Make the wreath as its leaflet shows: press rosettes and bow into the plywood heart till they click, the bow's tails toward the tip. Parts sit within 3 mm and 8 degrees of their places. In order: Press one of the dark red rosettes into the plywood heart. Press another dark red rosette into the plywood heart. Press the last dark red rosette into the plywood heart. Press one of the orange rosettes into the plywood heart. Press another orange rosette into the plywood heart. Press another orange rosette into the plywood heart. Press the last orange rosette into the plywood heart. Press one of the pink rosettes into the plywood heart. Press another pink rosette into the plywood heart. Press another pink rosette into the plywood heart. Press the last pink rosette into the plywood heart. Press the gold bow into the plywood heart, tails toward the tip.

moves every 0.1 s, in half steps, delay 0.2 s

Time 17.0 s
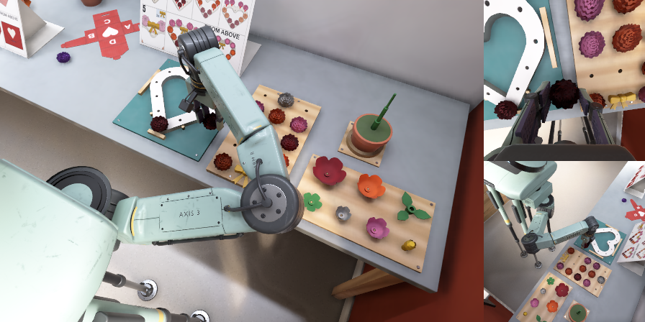C561 R473668372500600499580499440049e513618293

R409500545
R411500546
R412502545
R411504544e469498589
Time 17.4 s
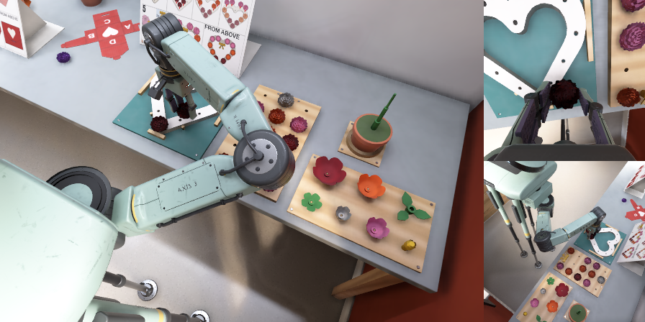C561 R453668382500600499580499440049e509614312

R414514541
R425526539
R454534524
R478536510
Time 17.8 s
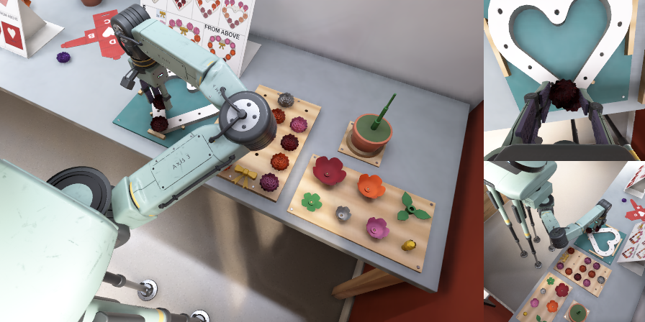C561 R435672391500600499580499440049e501614330

R496522501
R500506500
hold
R500500500500500500504
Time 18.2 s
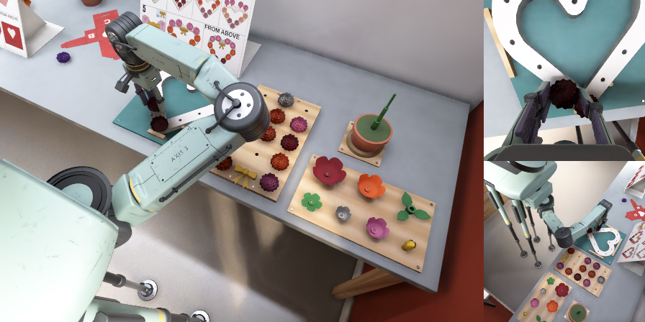C561 R432676393500600500580500440049e500616333

R500502500
R501508502
R501516502
R501520502
R500520500
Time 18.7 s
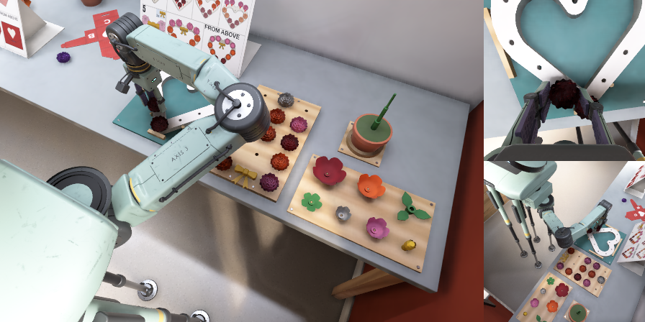C561 R432678393500600500580500440050e500616334

R500520500
R500520500
R500520500
R500526500
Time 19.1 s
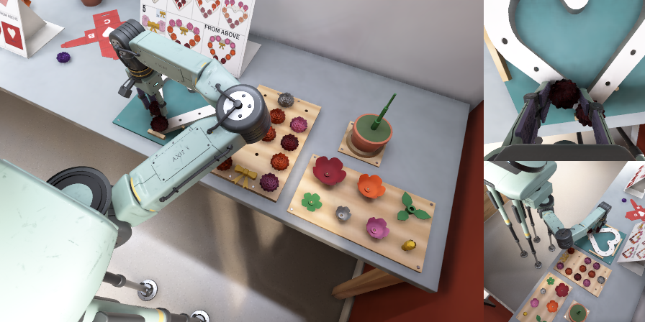C561 R432682393500600500580500440050e501618334

hold
hold
hold
R503508501
